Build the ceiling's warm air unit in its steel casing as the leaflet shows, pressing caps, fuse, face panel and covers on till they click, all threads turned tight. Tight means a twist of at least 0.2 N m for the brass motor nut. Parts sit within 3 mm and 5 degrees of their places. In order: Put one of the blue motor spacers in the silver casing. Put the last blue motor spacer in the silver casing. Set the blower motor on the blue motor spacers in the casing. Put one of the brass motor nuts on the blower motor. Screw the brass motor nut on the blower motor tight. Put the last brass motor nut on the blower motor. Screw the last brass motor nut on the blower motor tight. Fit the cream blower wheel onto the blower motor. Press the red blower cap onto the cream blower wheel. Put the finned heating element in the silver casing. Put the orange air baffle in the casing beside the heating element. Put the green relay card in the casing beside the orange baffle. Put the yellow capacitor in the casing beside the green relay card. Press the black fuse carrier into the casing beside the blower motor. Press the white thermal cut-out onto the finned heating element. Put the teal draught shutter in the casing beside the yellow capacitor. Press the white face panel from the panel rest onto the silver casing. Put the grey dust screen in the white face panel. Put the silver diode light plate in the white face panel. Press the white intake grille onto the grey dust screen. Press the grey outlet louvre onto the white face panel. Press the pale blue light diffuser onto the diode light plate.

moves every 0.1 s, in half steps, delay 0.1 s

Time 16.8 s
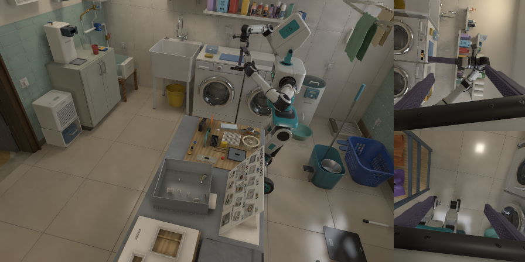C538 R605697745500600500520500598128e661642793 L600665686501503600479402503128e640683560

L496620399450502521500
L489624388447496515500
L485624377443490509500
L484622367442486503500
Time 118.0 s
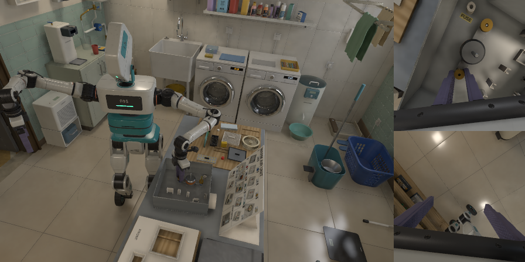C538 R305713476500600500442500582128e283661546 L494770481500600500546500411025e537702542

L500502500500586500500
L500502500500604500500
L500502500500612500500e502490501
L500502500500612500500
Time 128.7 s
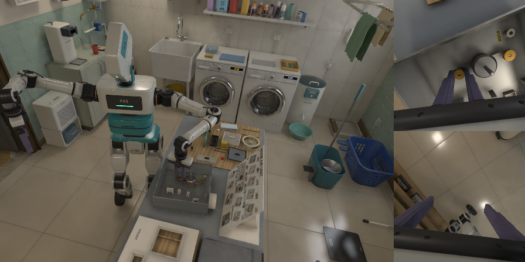C538 R305713476500600500442500582128e283661546 L494771481500600500592500462025e537700542

hold
hold
L500500500500500500510
L500500500500500500508
hold
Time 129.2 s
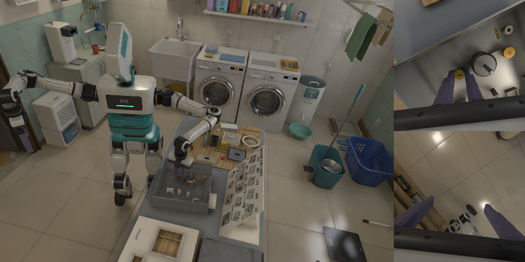C538 R305713476500600500442500582128e283661546 L494771481500600500592500460025e537700542

hold
L500500500500494500500
L500500500500470500500
L500500500500440500500
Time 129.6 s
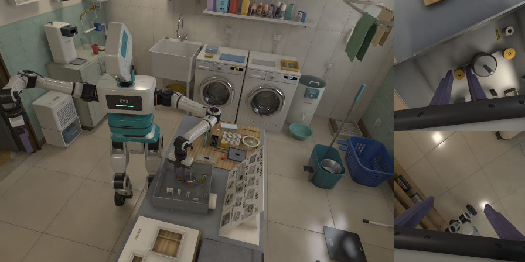C538 R305713476500600500442500582128e283661546 L494771481500600500595500469033e537700542

L500500500500412500500
L500500500500396500500
L500500500500388500500
L500500500500386500500
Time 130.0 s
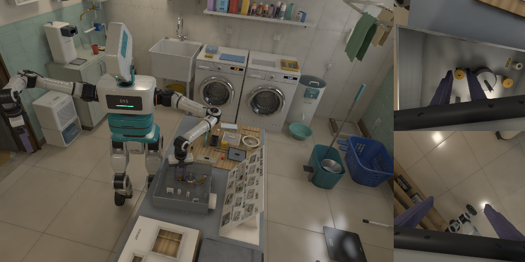C538 R305713476500600500442500582128e283661546 L494771481500600500595500532033e537700542

L500500500500384500500
L500500500500384500500e499494497
L500500500500386500500
L500500500500386500500
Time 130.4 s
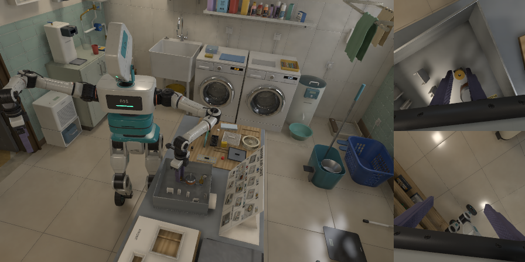C538 R305713476500600500442500582128e283661546 L494771481500600500526500597033e537700542

L499502502500386500500
L500500500500386500500
L500500500499384502500
L500500500499384502500
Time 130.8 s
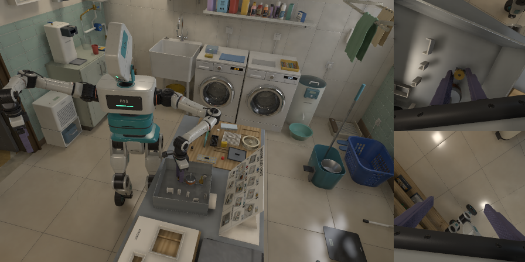C538 R305713476500600500442500582128e283661546 L494771481500600500443500582033e537701542

L500500500500386500500
L500500500501386498500
L500500500500386500500e500498500
L500500500498386499500
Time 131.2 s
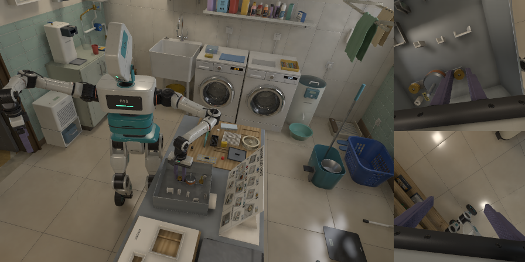C538 R305713476500600500442500582128e283661546 L494771481500600500402500520033e537702542

L500500500498386499500
L498500499500384500500
L500500500500384500500
L500500500500386500500e499496497
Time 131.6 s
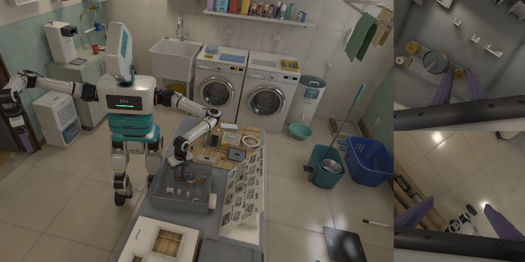C538 R305713476500600500442500582128e283661546 L493771481500600500422500437033e537702542

L500500500500386500500
L500500500500386500500
L500500500500386500500
L500500500500388500500
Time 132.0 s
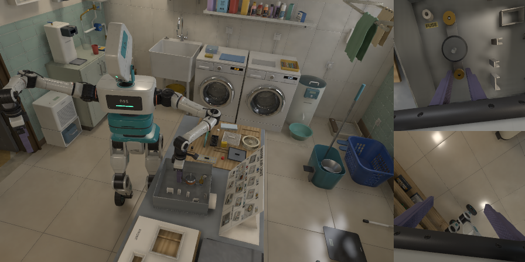C538 R305713476500600500442500582128e283661546 L494771481500600500497500400033e537702542

L500500500500408500500
L500500500500434500500
L500500500500464500500
hold
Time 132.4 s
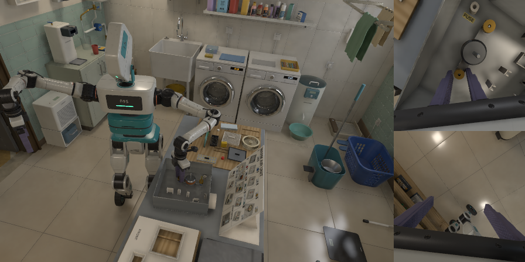C538 R305713476500600500442500582128e283661546 L494771481500600500555500417033e537703542

hold
L500500500500500500467
hold
hold
hold
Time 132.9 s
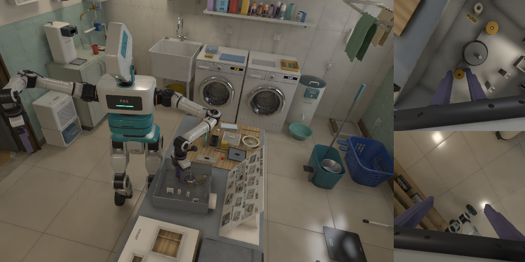C538 R305713476500600500442500582128e283661546 L494771481500600500557500418033e537703542

hold
hold
L500500500500506500500
L500500500500530500500
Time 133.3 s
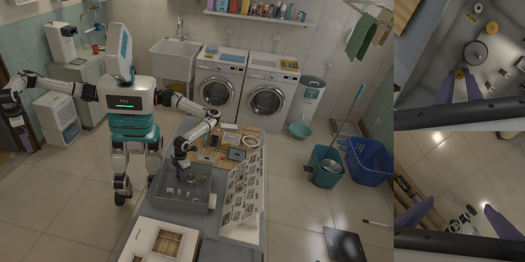C538 R305713476500600500442500582128e283661546 L494771481500600500557500418025e537703542

L500500500500558500500e499492497
L500500500500586500500
L500500500500606500500
L500500500500614500500
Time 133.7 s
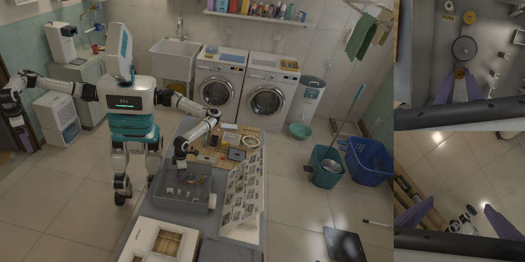C538 R305713476500600500442500582128e283661546 L493771481500600500498500400025e537702542

L500500500500614500500
L500500500500614500500
L500500500500614500500
L498500499500616500500e499494497
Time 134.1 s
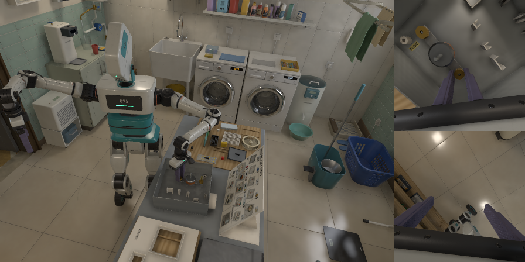C538 R305713476500600500442500582128e283661546 L494771481500600500430500429025e537702542

L498500499500616500500
L498500499500614500500
L498500499500614500500
L498500499500616500500
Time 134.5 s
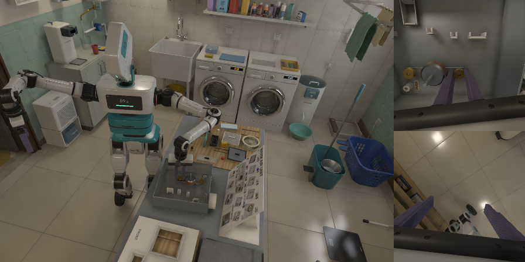C538 R305713476500600500442500582128e283661546 L494771481500600500400500508025e537702542

L498500499500616500500
L498500499500614500500e499496497
L498500499500614500500
L498500499500616500500
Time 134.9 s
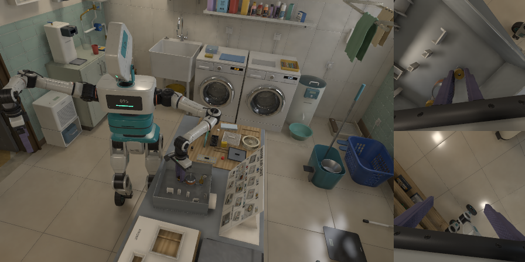C538 R305713476500600500442500582128e283661546 L494771481500600500451500587025e537701542

L498500499500616500500
L497500501500614500500
L497500501500614500500e499494497
L497500501500616500500
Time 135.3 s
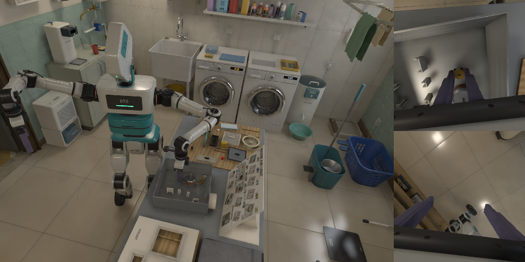C538 R305713476500600500442500582128e283661546 L494771481500600500535500594025e537701542

L497500501500616500500
L497500501500614500500
L497500501500614500500
L497500501500616500500
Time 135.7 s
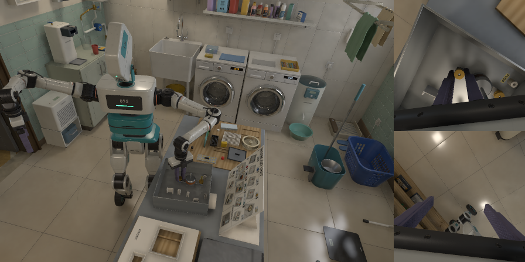C538 R305713476500600500442500582128e283661546 L494771481500600500594500534025e537701542

L499500502500612500500e499492497
L499500502500592500500
L499500502500566500500
L499500502500536500500
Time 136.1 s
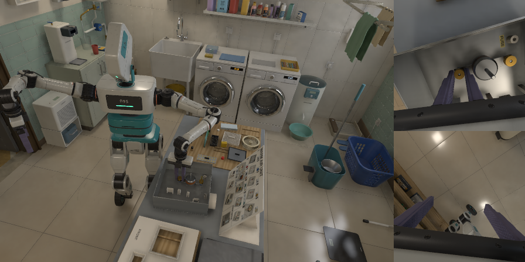C538 R305713476500600500442500582128e283661546 L494771481500600500596500470025e537700542

hold
L499500502500502500500
hold
L499500502500500500510
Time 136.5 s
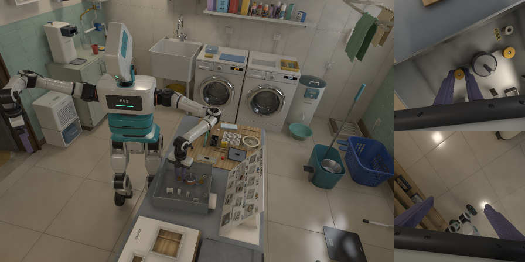C538 R305713476500600500442500582128e283661546 L494771481500600500592500460025e537700542

L499500502500498500508
hold
hold
L500500500500500500500
hold
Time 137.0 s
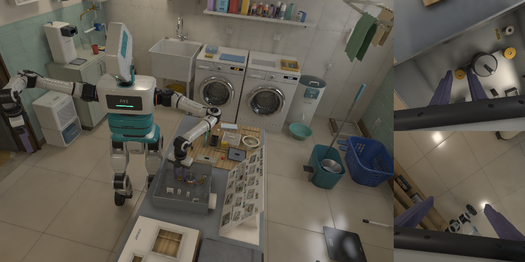C538 R305713476500600500442500582128e283661546 L493771481500600500592500461033e537700542

L501500498500494500500
L500500500500470500500
L500500500500440500500
L500500500500414500500
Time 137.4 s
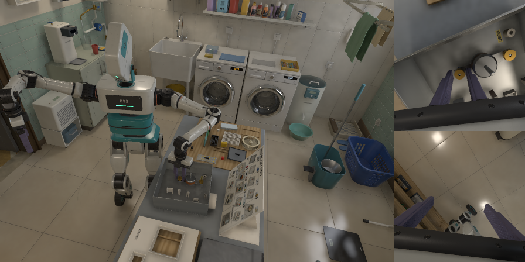C538 R305713476500600500442500582128e283661546 L493771481500600500597500475033e537700542

L500500500500396500500
L500500500500386500500
L500500500500384500500
L500500500500386500500e500498500
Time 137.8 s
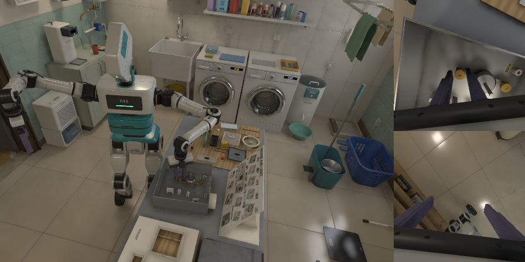C538 R305713476500600500442500582128e283661546 L493771481500600500585500552033e537701542

L500500500500386500500
L500500500500386500500
L502502501500386500500
L500500500500386500500
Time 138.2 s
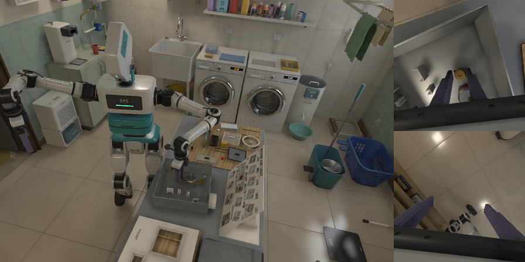C538 R305713476500600500442500582128e283661546 L494771481500600500516500599033e537701542

L500500500500386500500e502494501
L500500500498386499500
L501498498498384499500
L500500500500384500500
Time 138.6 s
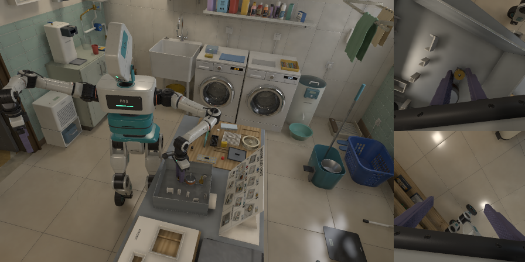C538 R305713476500600500442500582128e283661546 L494771481500600500443500582033e537701542

L500500500500386500500
L500500500500386500500
L500500500500386500500
L500500500500386500500
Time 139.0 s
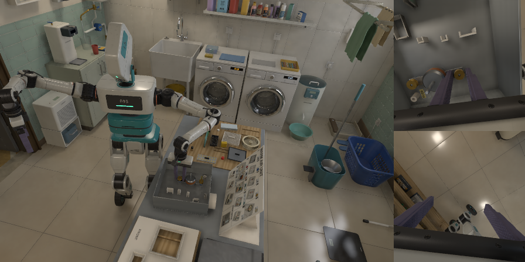C538 R305713476500600500442500582128e283661546 L494771481500600500400500509033e537702542

L500500500498386499500e500496500
L500500500498386499500
L500500500500386500500
L499502502500386500500
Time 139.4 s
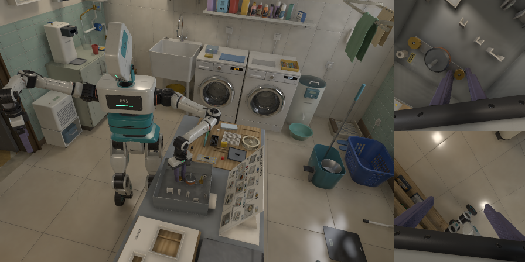C538 R305712476500600500442500582128e283661546 L494771481500600499429500430033e537702542

L498500499500386500500
L500500500500384500500
L500500500500388500500
L500500500500408500500e499496497
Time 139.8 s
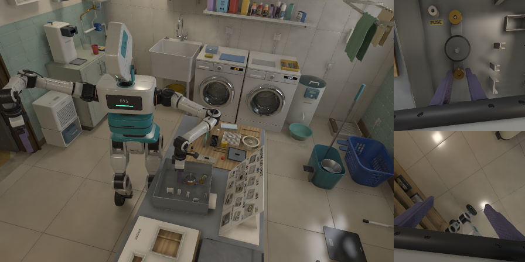C538 R305713476500600500442500582128e283661546 L494771481500600500518500402033e537703542

L500500500500434500500
L500500500500464500500
hold
L500500500
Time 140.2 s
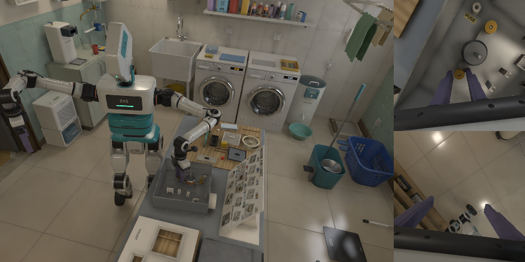C538 R305713476500600500442500582128e283661546 L494771481500600500556500417033e537702542

hold
L500500500500500500467
hold
hold
hold
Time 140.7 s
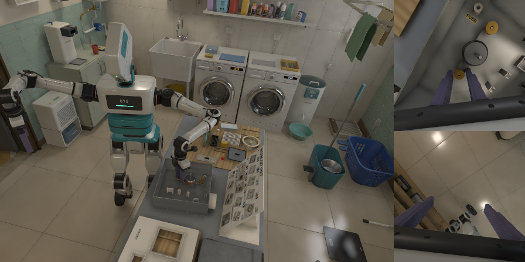C538 R305713476500600500442500582128e283661546 L494771481500600500557500418028e537702542

hold
hold
L500500500500506500500
L500500500500530500500
L500500500500558500500
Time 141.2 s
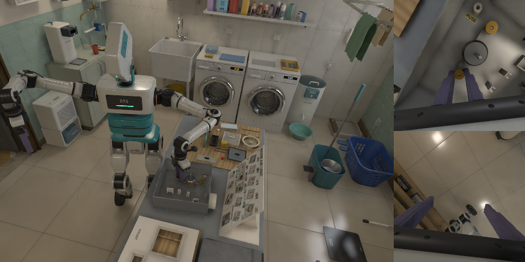C538 R305713476500600500442500582128e283661546 L494771481500600500555500417025e537702542

L500500500500586500500
L500500500500606500500
L501500498500614500500
L501500498500614500500
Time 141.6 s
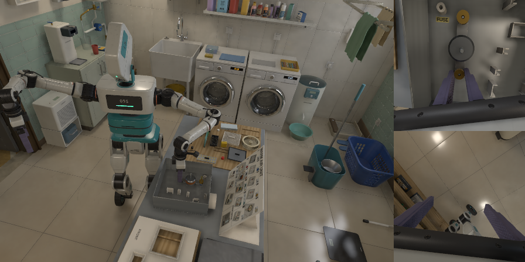C538 R305713476500600500442500582128e283661546 L494771481500600500498500400025e537703542

L501500498500614500500e499492497
L501500498500614500500
L501500498500614500500
L501500498500614500500
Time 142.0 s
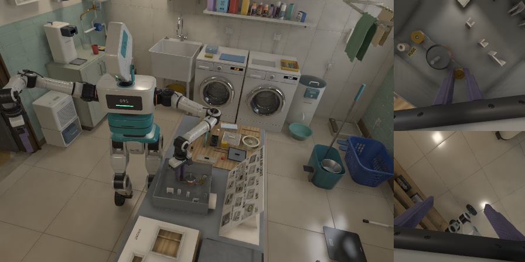C538 R305712476500600500442500582128e283661546 L494771481500600500422500437025e537702542

L499500497500616500500
L499500497500616500500
L499500497500614500500
L499500497500614500500
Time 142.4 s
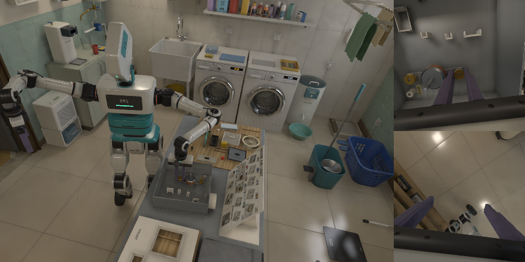C538 R305713476500600500442500582128e283661546 L494771481500600500402500520025e537702542

L499500497500614500500e498490495
L499500497500614500500
L498500499500616500500
L496500498500616500500
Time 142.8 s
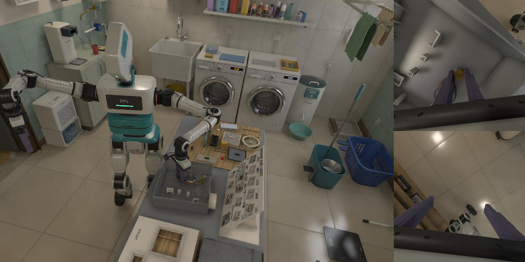C538 R305713476500600500442500582128e283661546 L494771481500600500451500587025e537701542

L496500498500614500500
L498500499500614500500
L498500499500616500500
L498500499500616500500
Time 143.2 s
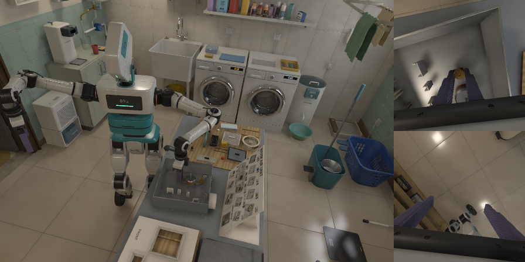C538 R305713476500600500442500582128e283661546 L494771481500600500535500594025e537701542

L497500501500614500500
L497500501500614500500e499494497
L497500501500616500500
L497500501500612500500
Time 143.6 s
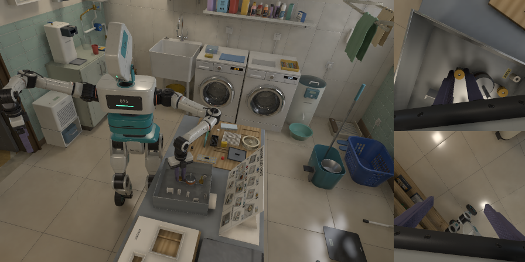C538 R305713476500600500442500582128e283661546 L494771481500600500594500533025e537700542

L499500502500592500500
L500500500500566500500
L500500500500536500500
L500500500500512500500
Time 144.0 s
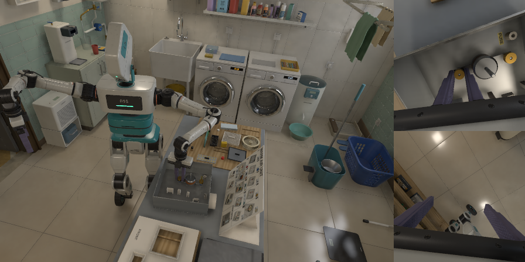C538 R305713476500600500442500582128e283661546 L494772481500600500594500465025e537700542

hold
hold
L500500500500500500510
L500500500500500500508
hold
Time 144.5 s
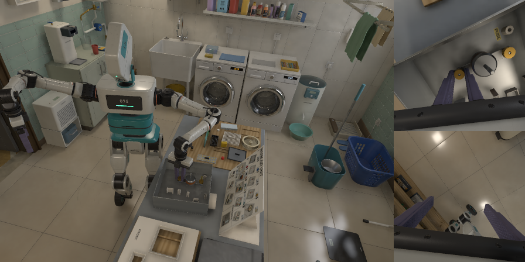C538 R305713476500600500442500582128e283661546 L494772481500600500592500460025e537700542

hold
L500500500500484500500
L500500500500456500500
L500500500500428500500
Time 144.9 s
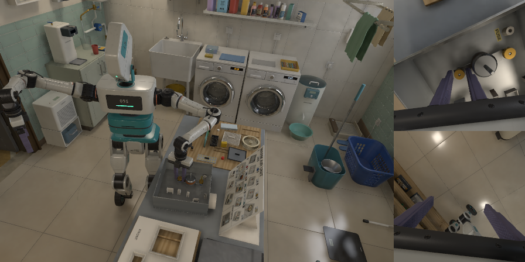C538 R305713476500600500442500582128e283661546 L494772481500600500593500464033e537700542

L500500500500404500500e500498500
L500500500500392500500
L500500500500388500500
L500500500500386500500
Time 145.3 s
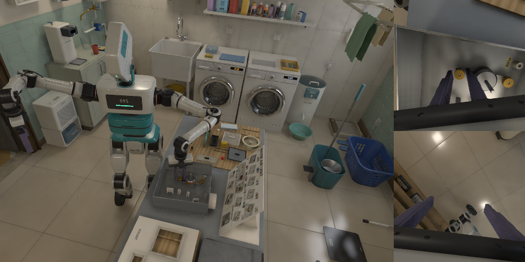C538 R305713476500600500442500582128e283661546 L494771481500600500591500540033e537701542

L500500500500386500500
L500500500500388500500e502494501
L500500500500388500500
L500498500500388500500
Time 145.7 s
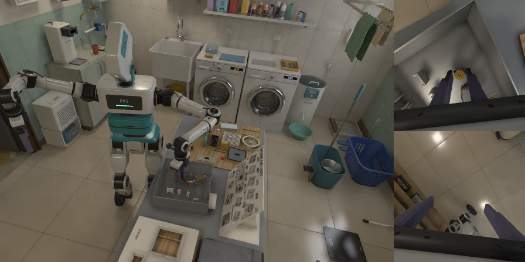C538 R305713476500600500442500582128e283661546 L494772481500600500539500592033e537701542

L499500502500388500500
L500500500498388499500
L500500500498388499500
L500500500499386502500
